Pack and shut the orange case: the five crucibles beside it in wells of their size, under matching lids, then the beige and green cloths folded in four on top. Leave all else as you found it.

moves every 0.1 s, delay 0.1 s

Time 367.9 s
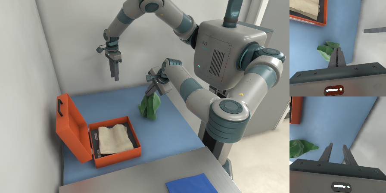C535 R452648507500600500447500584044e503527464 L503644456466582546451442565003e555588345

L524533479489494491500
L524533481489495491500
L524533482489495490500
L524532482488495490500
L524532482488495490500
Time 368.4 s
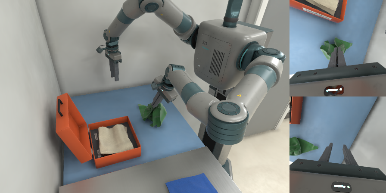C535 R452648507500600500447500584044e503527464 L511657448473591532440458569003e555590346

L524531483488495490500e490502509
L523530484488495489500
L522529485489495489500
L521527486489495488500
L520526487489496489500
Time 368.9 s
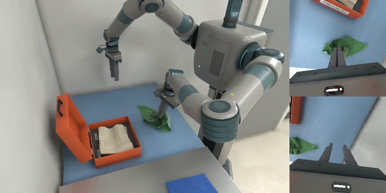C535 R452648507500600500447500585044e503527464 L520669441485597516431478569003e551591349

L519525488489496489500
L518523489490496490500
L515518491491497491500
L511513493493498493500
L507508497
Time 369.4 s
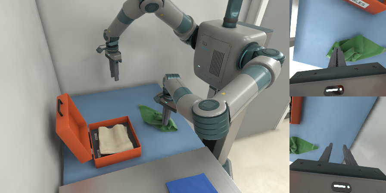C535 R452648507500600500447500584044e503527464 L526678436497600503426496567003e547594353

L504504498
hold
hold
hold
L501499501500500500510
L501499501500500500506
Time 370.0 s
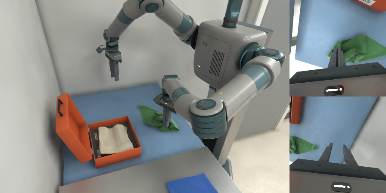C535 R452648507500600500447500584044e503527464 L527680436500600500426500567003e545595355

hold
hold
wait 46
L501499500500500500514
hold
hold
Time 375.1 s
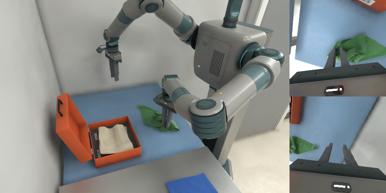C535 R452648507500600500447500584044e503527464 L527680436500600500426500567022e545595355

hold
L501499501500499500508
hold
L501496501
L500490501
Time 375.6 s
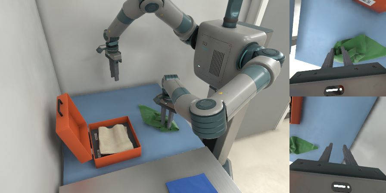C535 R452648507500600500447500584044e503527464 L527680436500600500425500566030e545595355

L499483502500501501505
L498475503
L495472507500502500503
L490471512500504500500e490477509
L483475519500508500500
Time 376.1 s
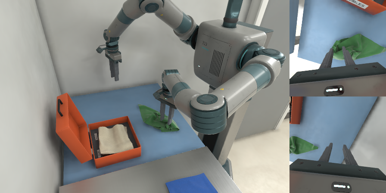C535 R452648507500600500447500584044e503527464 L526672437500600500426500567038e545590355

L477479527500512500500
L473483533500515500504
L470485537500516500500
L469487538500516500500
L469489539500516500500
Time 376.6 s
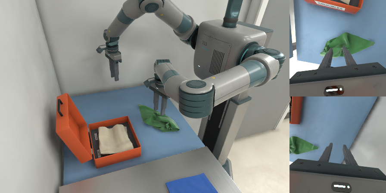C535 R452648507500600500447500584044e503527464 L517665448500600500438500579042e537584365

L471493539500515501500
L473498538500513501500
L475502538500511501503
L476505537500510501500
L478507538500509501500
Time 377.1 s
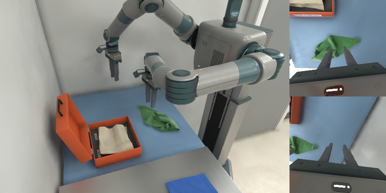C535 R452648507500600500447500584044e503527464 L506664462500600500454501589045e528583380

L478508537501509501500
L479508537501509500500
L479508535501509500500
L482507530500507501500
L487505524500506501500
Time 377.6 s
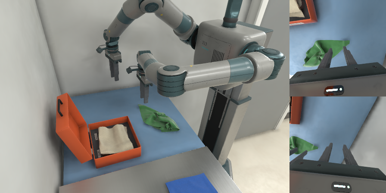C535 R452648507500600500447500584044e503527464 L497667477501600500465500594045e522586395

L492503516
hold
hold
hold
hold
L501499500
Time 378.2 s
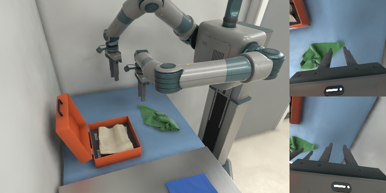C535 R452648507500600500447500584044e503527464 L494668482500600500469500595045e520588402

hold
L501501500
L500504501500501500500
L499510502500503500503
L498517503500505500500
L496523504500506500505
L496527504500506500500
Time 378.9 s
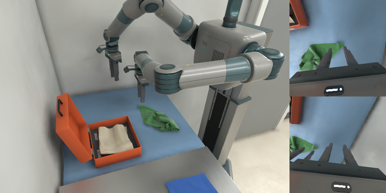C535 R452648507500600500447500584044e503527464 L493671482500600500471500596048e520589403

L496529504500507501500
L496528504500506501500
L497524503500505501500
L498520502
L499515501500502500503
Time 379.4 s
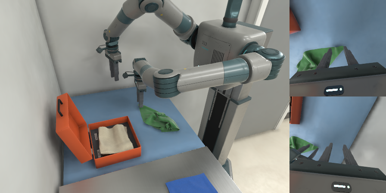C535 R452648507500600500447500584044e503527464 L491682484500600500479500598050e520596407

L501512501
L501509500
L501506500
L501504500
hold
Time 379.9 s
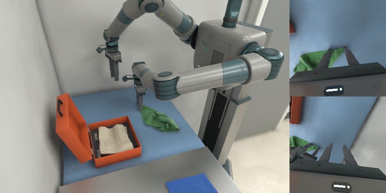C535 R452648507500600500447500584044e503527464 L491687484501600500480500598053e520599408

hold
L501501499501500501495
hold
L501501499501500501495
hold
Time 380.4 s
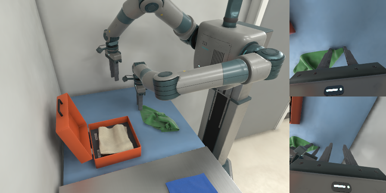C535 R452648507500600500447500584044e503527464 L491687484500600500480500598048e520599408

hold
L501501500500500500496
hold
hold
hold
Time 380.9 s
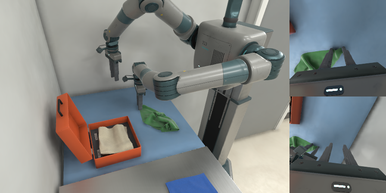C535 R452648507500600500447500584044e503527464 L491687484500600500480500598039e520599408

L502501500501500501496
hold
L501501500501500501496
hold
hold
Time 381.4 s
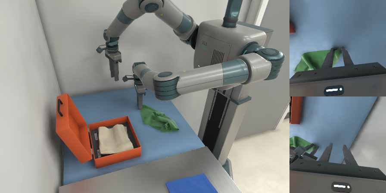C535 R452648507500600500447500584044e503527464 L491687484500600500480500598032e520599408

L501501500500500500496
hold
hold
hold
L501501500501500500495
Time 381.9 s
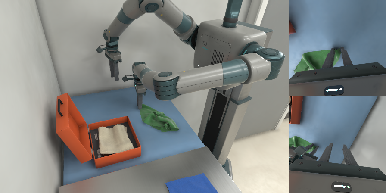C535 R452648507500600500447500584044e503527464 L491687485500600500480500598028e520599408

hold
L502501500501500501496
hold
hold
L501502499500500500500
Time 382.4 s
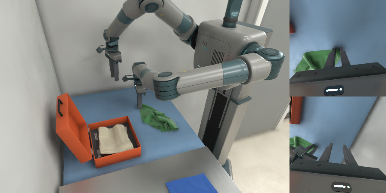C535 R452648507500600500447500584044e503527464 L491687485500600500481500598019e520599408

hold
L501502499500500500496
hold
hold
L501501500500500500492
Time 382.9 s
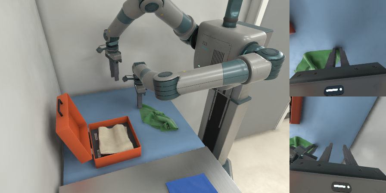C535 R452648507500600500447500584044e503527464 L491687484500600500481500598015e520599408

L501501500500500500492
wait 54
L502500499
L502498499
L502494499
L501490498
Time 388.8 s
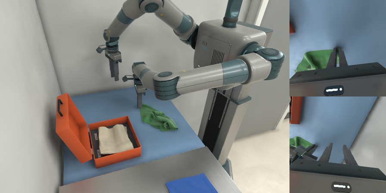C535 R452648507500600500447500584044e503527464 L491687484501600500481500598009e520599408

L502485497
L502481494
L505476490500499500500
L506470486500498500500
L508465481
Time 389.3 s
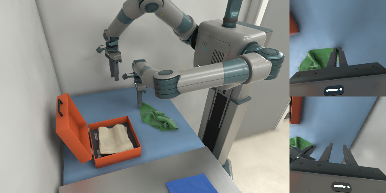C535 R452648507500600500447500584044e503527464 L491682483500600500480500598009e520596406

L510461477500497500500
L511459475
L511458474500497500500
L511457474500497500500
L512458474500497500500
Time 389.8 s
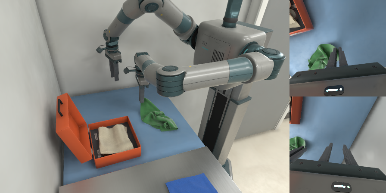C535 R452648507500600500447500584044e503527464 L494667475500600500477500597009e522586396

L512458473500497500500
L513459471500497500500
L514459470500497499500
L515460468500497499500e517473469
L516460467500497499500
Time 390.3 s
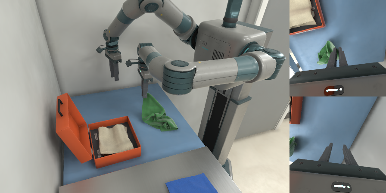C535 R452648507500600500447500584044e503527464 L498652464499600501473499596009e526576384

L516461466499497500500
L516461466499497500500
L516461466499496500500
L516461466
L515462467500497499500
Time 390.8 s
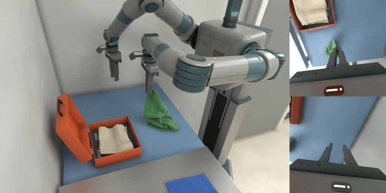C535 R452648507500600500447500584044e503527464 L503637451499600500469500595009e534566372

L515463467500497499500
L515464468500497499500
L514466468500497500500
L514468469
L514469470500498500500e526484478
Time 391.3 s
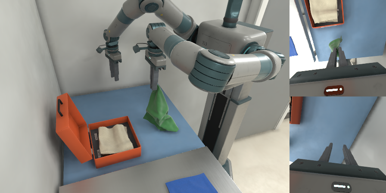C535 R452648507500600500447500584044e503527464 L509623439500600500465499594009e543558361

L513469470499498499500e526484479
L514470470499498499500e526485480
L513470471500498499500e526487481
L513471472500498500500
L512473474500498500500
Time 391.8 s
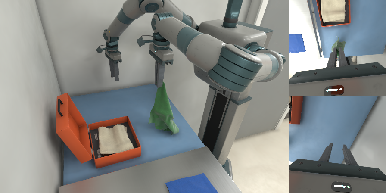C535 R452648507500600500447500584044e503527464 L513611427500600500463500593009e554552353

L510478479
L508483485
L505489491
hold
hold
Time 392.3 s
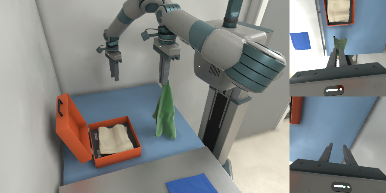C535 R452648507500600500447500584044e503527464 L516603419500600501461499592009e561549348

hold
hold
hold
hold
L500500502
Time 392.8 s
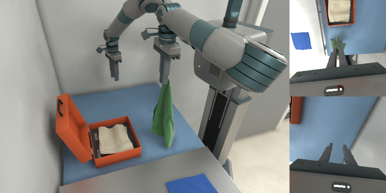C535 R452648507500600500447500584044e503527464 L517603418500600500461500592009e562548347

hold
hold
hold
hold
hold
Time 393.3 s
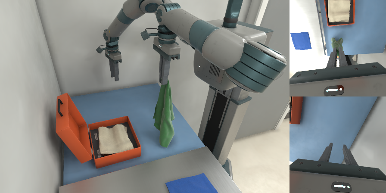C535 R452648507500600500447500584044e503527464 L516603418500600500461500592009e561548348

hold
hold
hold
hold
hold
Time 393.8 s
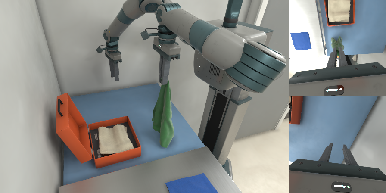C535 R452648507500600500447500584044e503527464 L516603418500600500461500592009e561548348

hold
hold
hold
hold
hold
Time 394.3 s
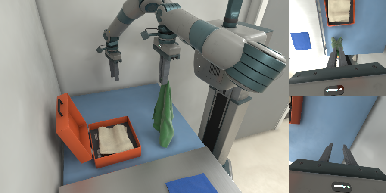C535 R452648507500600500447500584044e503527464 L516603418500600500461500592009e561548348

hold
hold
hold
hold
hold
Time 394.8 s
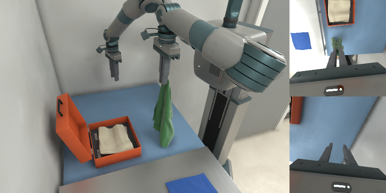C535 R452648507500600500447500584044e503527464 L516603418500600500461500592009e561548348

hold
hold
hold
hold
hold
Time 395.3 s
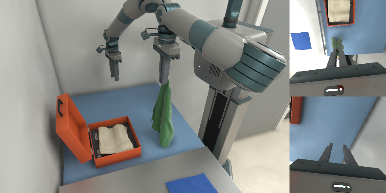C535 R452648507500600500447500584044e503527464 L516603418500600500461500592009e561548348

hold
hold
hold
hold
hold
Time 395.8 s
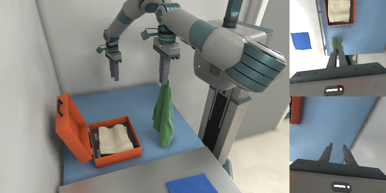C535 R452648507500600500447500584044e503527464 L516603418500600500461500592009e561548348

hold
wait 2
L499500502501501500500
L496502504503504501500
L492505508506508502500
L488507511508512502500
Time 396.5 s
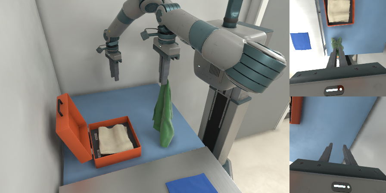C535 R452648507500600500447500584044e503527464 L516603419500600501462499593009e561549348

L484509513511516503500
L482510515512518503500
L481512516513518504500
L482513518513518503500
L482514519514516503500
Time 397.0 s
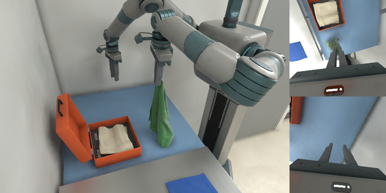C535 R452648507500600500447500584044e503527464 L510607423498599515481485597009e559558346

L482517522514514502500e490532501
L482519524514511502500
L482520526514509501500
L483521527514508501500
L483521527514508500500
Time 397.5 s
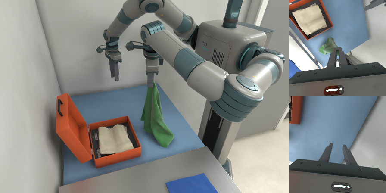C535 R452648507500600500447500584044e503527464 L503614431501594533499467594009e555571346

L484523527513507500500
L484524528512505500500
L486525529509502501500
L487527530506499501500
L488528530504497501500
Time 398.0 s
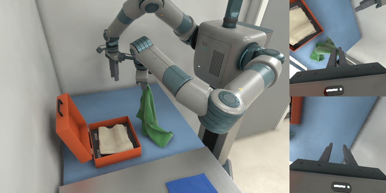C535 R452648507500600500447500584044e503527464 L496623442505587548507451587009e550584350

L489529530503496500500
L489530530502495500500
L489531530501495500500
L489531530501495501500e487517517
L490531530500495501500
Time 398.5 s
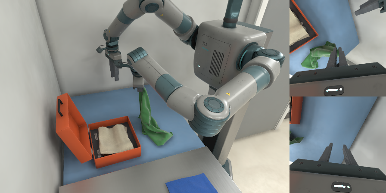C535 R452648507500600500447500584044e503527464 L491634453502585552503448585009e545593356

L492531530498494500500
L493532529497493500500
L493532529495492500500
L494532528494491500500
L494532528493491500500
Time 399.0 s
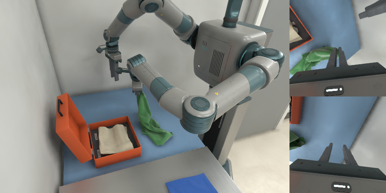C535 R452648507500600500447500584044e503527464 L488647465498587550496450587009e539598363

L495532528493491500500
L495532528492491499500
L495531528492491499500
L496531527492492499500
L496529526492492499500
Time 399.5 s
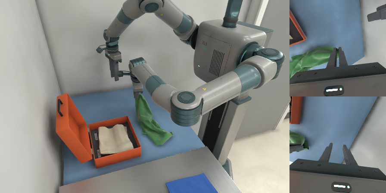C535 R452648507500600500447500584044e503527464 L485660475494591541485459590009e532600375

L497528524492493499500
L497526522491493499500
L497525522491493498500
L497525521491493498500
L497524521491494498500
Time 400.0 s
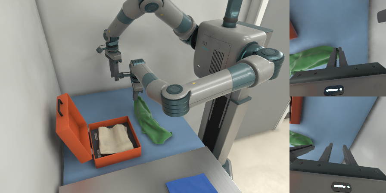C535 R452648507500600500447500584044e503527464 L483671485493595529475470592009e526602389

L498524521491494498500
L498522519491494498500
L499520517492494498500
L499517515492495498500
L500514512493496498500
